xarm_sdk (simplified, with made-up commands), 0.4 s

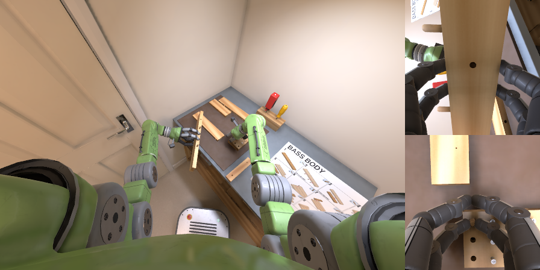R 589 -129 68, 28 27 -92, 70 -71 0, 0, tips 19 -7 146, 18 5 146, -18 9 147, -18 -10 146. L 509 86 126, 0 -95 -32, 0 32 -95, 56, tips 19 36 146, 18 -36 146, -18 -36 146, -18 36 146. Base. Camera 105 7 793, 55 5 -84, 10 -100 0
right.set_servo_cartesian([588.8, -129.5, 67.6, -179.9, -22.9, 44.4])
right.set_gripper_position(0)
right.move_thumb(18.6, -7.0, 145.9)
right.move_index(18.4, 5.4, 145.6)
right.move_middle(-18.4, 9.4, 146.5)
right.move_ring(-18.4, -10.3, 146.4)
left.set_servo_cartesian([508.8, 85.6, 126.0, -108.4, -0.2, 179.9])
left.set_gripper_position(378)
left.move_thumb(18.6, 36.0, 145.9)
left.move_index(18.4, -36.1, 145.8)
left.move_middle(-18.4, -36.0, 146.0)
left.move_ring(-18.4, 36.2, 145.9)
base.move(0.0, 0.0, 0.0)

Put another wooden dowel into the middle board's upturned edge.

right.set_servo_cartesian([589.7, -126.1, 96.7, -179.6, -23.2, 45.3])
right.move_thumb(18.6, -4.9, 145.3)
right.move_index(18.4, 2.1, 144.2)
right.move_middle(-18.4, 3.7, 144.7)
right.move_ring(-18.4, -5.5, 144.4)
left.set_servo_cartesian([508.5, 85.6, 126.5, -108.4, 0.0, 179.9])
left.set_gripper_position(278)
left.move_thumb(18.6, 4.0, 133.9)
left.move_index(19.4, 9.9, 127.8)
left.move_middle(-17.4, 9.0, 130.0)
left.move_ring(-17.4, -9.8, 124.9)
base.move(-0.1, -0.2, 0.0)
